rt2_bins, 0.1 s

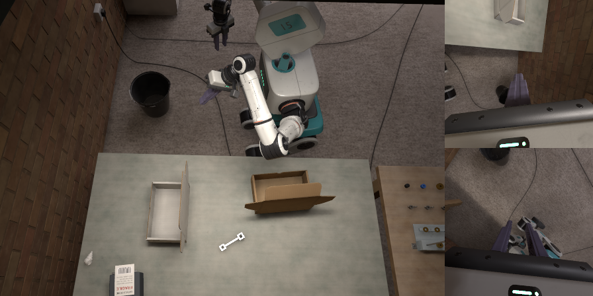R 311 -259 150, 0 0 -100, -86 -51 0, 35. L 431 180 372, 57 0 -82, 82 9 57, 0. Base. Camera 442 864 1518, -5 -38 -92, -99 12 1

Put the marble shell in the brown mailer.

0 128 128 128 128 128 128 185 128 128 128 128 128 128 255 142 128 127
